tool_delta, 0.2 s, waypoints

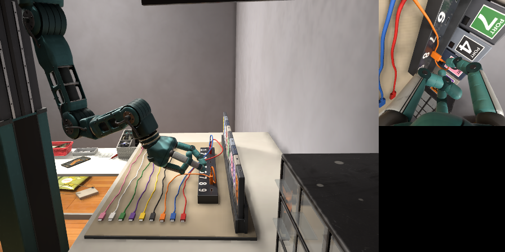R 19 352 789, 89 46 -7, 45 -89 -9, 24, tips 0 25 99, 15 9 153, -15 9 152. Base. Camera 436, -1 27 96, 100 3 0

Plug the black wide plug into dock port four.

R515518492497496519501t500500500i501501501m500500500 B500500500
